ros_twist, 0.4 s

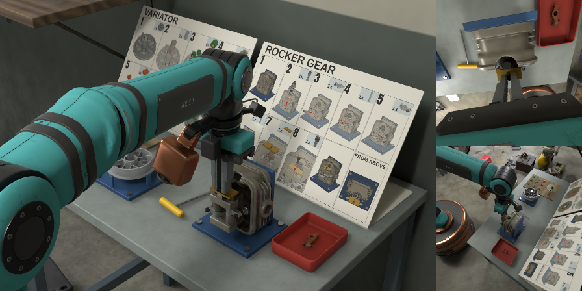R 733 175 135, 0 0 -100, 5 -100 0, 9. Camera -2 -428 756, 67 56 -49, 64 -77 0

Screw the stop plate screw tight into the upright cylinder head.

twist: {linear: {x: 0.000, y: 0.000, z: 0.000}, angular: {x: -0.01, y: 0.01, z: -1.54}}
gripper: {position: 0.000}
